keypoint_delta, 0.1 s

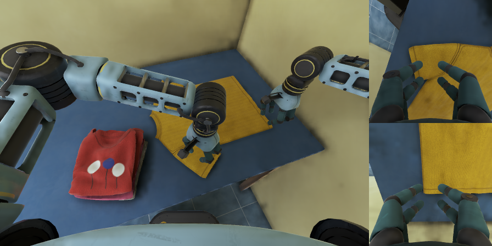R 317 469 345, 0 100 0, -31 0 95, 28, tips 19 -22 131, 19 22 131, -19 22 131, -19 -22 131. L 49 463 206, 0 100 0, -74 0 67, 28, tips 19 21 131, 19 -22 131, -19 -22 131, -19 22 131. Base. Head 0 56. Camera 536, 0 83 56, 100 0 0

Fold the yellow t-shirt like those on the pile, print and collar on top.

R504508504498501504501501496t500500500i500500500m500500500r500500500 L514510482502501492500501503t500500500i500500499m500500500r500500500 B500500500
